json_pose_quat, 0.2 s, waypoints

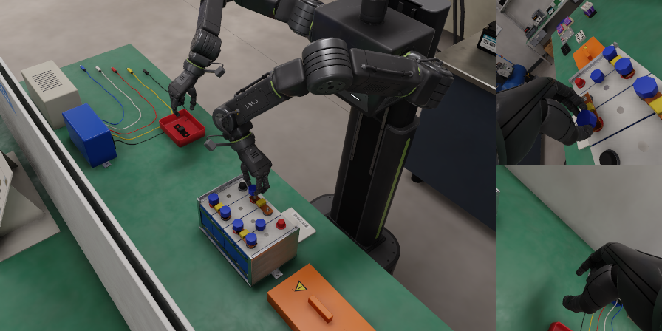R 466 -288 216, 0 0 -100, 100 1 0, 22, tips 12 15 105, 13 63 105, 5 36 62, -8 34 55, -18 33 50. L 463 44 169, 0 0 -100, 13 -99 0, 20, tips 12 -23 104, 20 -56 106, 5 -56 106, -8 -36 47, -18 -35 42. Base. Camera 959 684 1055, -42 -57 -71, -80 60 0
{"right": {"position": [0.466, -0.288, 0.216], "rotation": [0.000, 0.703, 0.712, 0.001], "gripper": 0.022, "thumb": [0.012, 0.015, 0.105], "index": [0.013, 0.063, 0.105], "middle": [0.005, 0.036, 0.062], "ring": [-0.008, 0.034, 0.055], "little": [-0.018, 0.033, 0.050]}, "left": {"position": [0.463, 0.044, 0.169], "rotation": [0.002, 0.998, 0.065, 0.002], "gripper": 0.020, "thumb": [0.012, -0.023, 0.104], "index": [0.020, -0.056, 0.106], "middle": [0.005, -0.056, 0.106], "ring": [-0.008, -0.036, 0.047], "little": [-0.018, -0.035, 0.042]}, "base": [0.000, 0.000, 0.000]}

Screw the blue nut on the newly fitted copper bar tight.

{"right": {"position": [0.466, -0.286, 0.216], "index": [0.012, 0.063, 0.105], "little": [-0.017, 0.033, 0.049]}, "left": {"position": [0.463, 0.047, 0.169], "gripper": 0.006, "thumb": [0.013, -0.037, 0.100], "index": [0.019, -0.048, 0.104], "middle": [0.005, -0.048, 0.103]}}
